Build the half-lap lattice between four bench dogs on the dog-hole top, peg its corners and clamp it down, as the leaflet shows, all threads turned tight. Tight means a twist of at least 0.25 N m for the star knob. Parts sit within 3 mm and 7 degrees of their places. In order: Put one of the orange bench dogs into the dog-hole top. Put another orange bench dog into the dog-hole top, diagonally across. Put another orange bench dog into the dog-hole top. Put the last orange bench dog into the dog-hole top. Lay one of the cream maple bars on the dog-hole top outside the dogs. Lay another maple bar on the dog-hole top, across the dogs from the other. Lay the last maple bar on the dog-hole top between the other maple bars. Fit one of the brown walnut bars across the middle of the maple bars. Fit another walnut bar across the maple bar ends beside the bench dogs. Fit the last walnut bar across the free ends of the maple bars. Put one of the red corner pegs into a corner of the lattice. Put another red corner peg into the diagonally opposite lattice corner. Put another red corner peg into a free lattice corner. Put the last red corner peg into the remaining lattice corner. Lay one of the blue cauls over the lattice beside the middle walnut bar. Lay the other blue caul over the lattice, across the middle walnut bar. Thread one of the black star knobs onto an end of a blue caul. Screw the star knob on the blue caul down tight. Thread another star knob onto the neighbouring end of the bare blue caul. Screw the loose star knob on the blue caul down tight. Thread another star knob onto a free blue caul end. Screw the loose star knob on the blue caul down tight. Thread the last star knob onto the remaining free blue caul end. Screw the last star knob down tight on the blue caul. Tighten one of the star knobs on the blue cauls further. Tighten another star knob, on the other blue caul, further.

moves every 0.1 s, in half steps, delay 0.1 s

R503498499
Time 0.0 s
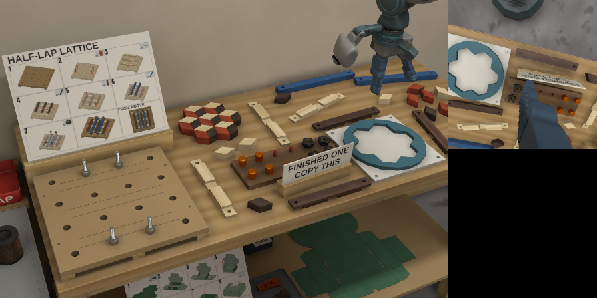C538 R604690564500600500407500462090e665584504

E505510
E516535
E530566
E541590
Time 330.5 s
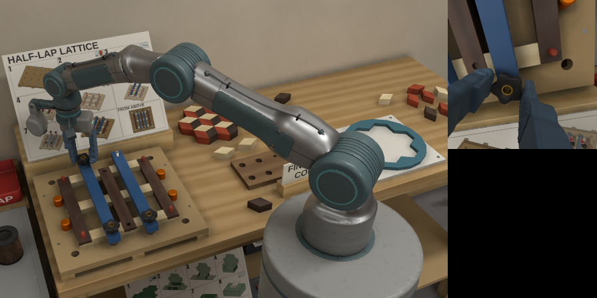C538 R402748558500600500400500505038e482651515

R502496498500498500510
R500496498500490500509
R502496490500452500500
R506498480500408500500
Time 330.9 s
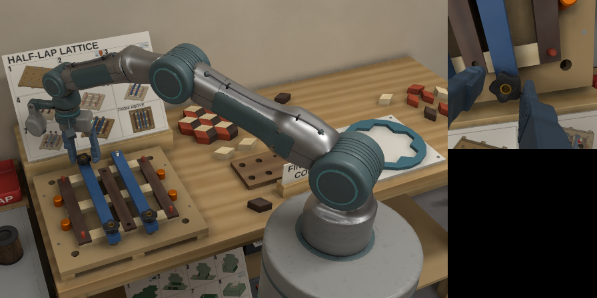C538 R402748557500600500400500498048e481651515

R510496477500386500500
R513496479500384500500
R519498483500384500500
R521498486500384500500
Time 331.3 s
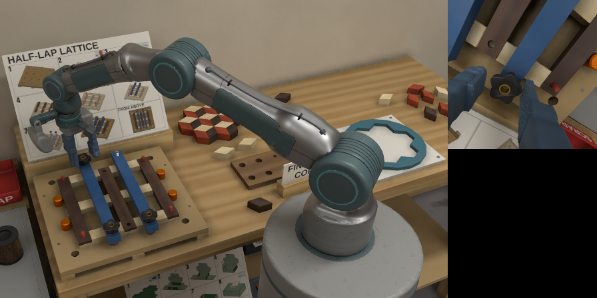C538 R403748553500600500434500425047e482647513

R523496491500384500500
R526496496500382500500
R527496501500382500500
R524496505500384500500
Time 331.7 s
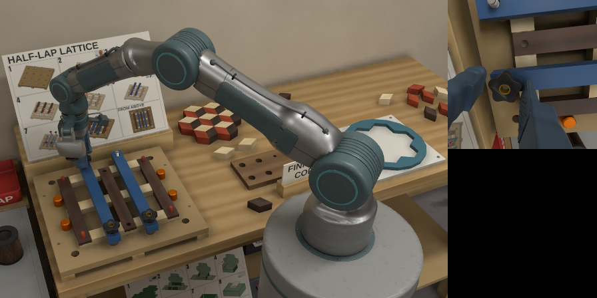C538 R408748552499600500515500401047e484641513

R520496510500384500500
R520498513501384498500
R517496517501384498500
R512496519500384500500
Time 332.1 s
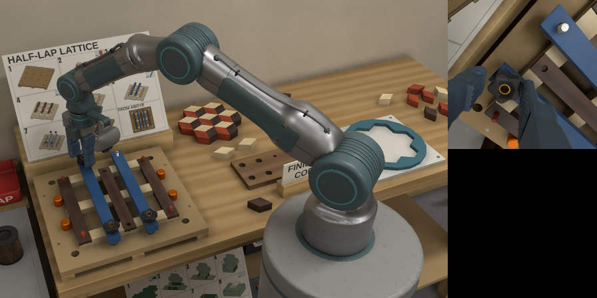C538 R412748554500600500585500448047e486638514

R507496519500384500500
R502496520502384500500
R496498520502382500500
R492498517500390500484
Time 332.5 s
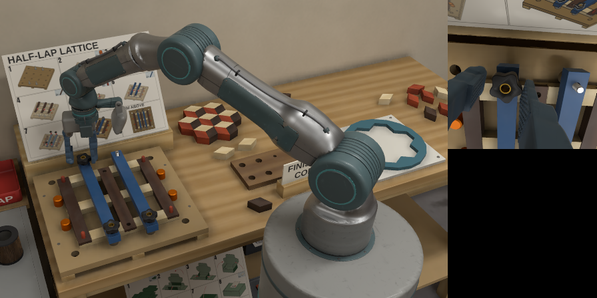C538 R412748559500600500595500532047e486640516

R496498509500432500500
R500496500
hold
R504494498500500500500
